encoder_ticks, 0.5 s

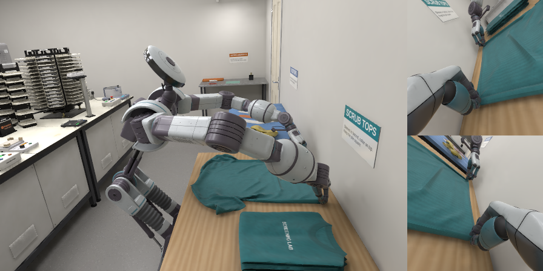R joints -44 139 42 81 -7 24 87, 867 -227 25, 22 9 -97, 37 91 17, 0, tips 21 49 154, 30 64 155, 7 59 152. L joints 110 50 -93 82 116 -37 -57, 868 216 36, 23 -10 -97, -36 91 -18, 0, tips 21 -51 153, 31 -61 154, 7 -63 154. Torso joints 390. Base. Camera 490 -1328 763, -13 93 -35, 99 11 -7
1545,3631,2523,2964,1967,2323,3035,0,21,49,154,30,64,155,7,59,152,3300,2614,990,2977,3367,1630,1405,0,21,-51,153,31,-61,154,7,-63,154,390,0,0,2048

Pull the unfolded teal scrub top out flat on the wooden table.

1545,3631,2523,2964,1967,2323,3035,31,21,30,153,30,86,155,6,83,154,3300,2615,990,2977,3367,1630,1405,0,26,-85,136,28,-37,143,7,-52,148,390,0,0,2048
